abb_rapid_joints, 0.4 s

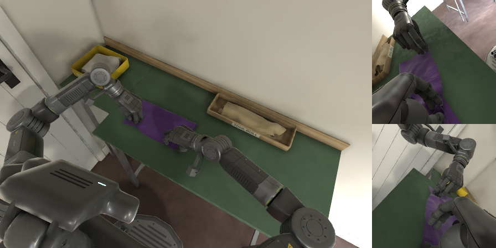R joints 98 36 -97 107 108 -29 -27, 456 43 23, 4 33 -94, 10 94 34, 29, tips 15 24 124, 24 69 125, 6 68 125, -10 40 66, -22 39 59. L joints 63 55 -40 99 100 -87 -50, 475 247 17, 0 1 -100, -7 100 1, 12, tips 15 -34 124, 25 -60 126, 6 -61 126, -10 -41 60, -21 -39 55. Torso joints 175. Base. Camera 146 -154 775, 47 23 -85, 49 -87 4
T_ROB_R: MoveAbsJ [97.9,36.1,-96.8,107.1,108.1,-28.5,-27.2], vmax, fine, tool0;
T_ROB_R: g_MoveTo 29.4;
T_ROB_R: Set_thumb [14.9,24.1,123.9];
T_ROB_R: Set_index [23.8,68.7,124.9];
T_ROB_R: Set_middle [6.3,68.5,125.2];
T_ROB_R: Set_ring [-9.7,39.9,65.7];
T_ROB_R: Set_little [-21.5,39.3,59.5];
T_ROB_L: MoveAbsJ [63.0,54.9,-40.1,99.0,100.4,-87.2,-49.7], vmax, fine, tool0;
T_ROB_L: g_MoveTo 11.8;
T_ROB_L: Set_thumb [15.5,-33.7,124.3];
T_ROB_L: Set_index [24.7,-60.0,126.1];
T_ROB_L: Set_middle [6.3,-61.0,126.1];
T_ROB_L: Set_ring [-9.8,-40.7,60.2];
T_ROB_L: Set_little [-21.4,-39.4,55.0];
Set_torso [174.5];
Set_base [0.0,0.0,0.0];

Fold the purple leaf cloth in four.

T_ROB_R: MoveAbsJ [97.7,36.1,-96.9,107.0,108.1,-28.5,-27.3], vmax, fine, tool0;
T_ROB_R: g_MoveTo 35.1;
T_ROB_R: Set_thumb [14.9,18.5,124.4];
T_ROB_R: Set_index [23.7,68.8,124.9];
T_ROB_R: Set_ring [-9.7,39.8,65.7];
T_ROB_R: Set_little [-21.7,38.9,59.3];
T_ROB_L: MoveAbsJ [62.4,55.7,-39.6,99.1,100.9,-86.9,-50.7], vmax, fine, tool0;
T_ROB_L: g_MoveTo 37.8;
T_ROB_L: Set_thumb [15.5,-20.7,124.3];
T_ROB_L: Set_index [23.5,-73.6,125.7];
T_ROB_L: Set_middle [6.3,-73.0,125.1];
T_ROB_L: Set_ring [-10.1,-40.8,64.2];
T_ROB_L: Set_little [-21.0,-39.7,58.4];
Set_base [0.0,-0.2,0.0];
